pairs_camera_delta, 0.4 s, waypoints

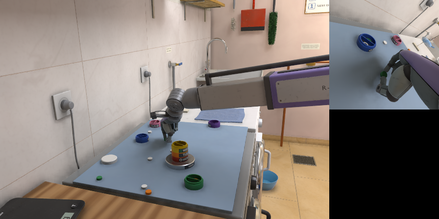R 10 130 1096, 4 96 28, -25 -27 93, 1, tips 17 33 104, 18 62 104, 7 35 81, -8 30 73, -18 31 66. Base. Camera 1307, -4 -96 -28

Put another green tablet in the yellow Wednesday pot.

position x=-2 y=-31 z=-72 rotation rx=-0.1 ry=-5.9 rz=-1.8 grip=-1 thumb thumb_x=+0 thumb_y=+1 thumb_z=-1 index index_x=+0 index_y=-1 index_z=-1 middle middle_x=+0 middle_y=-1 middle_z=-1 ring ring_x=+0 ring_y=+0 ring_z=-1 little little_x=+1 little_y=+0 little_z=+0 | base forward=+0 left=+0 turn_left=+0.0
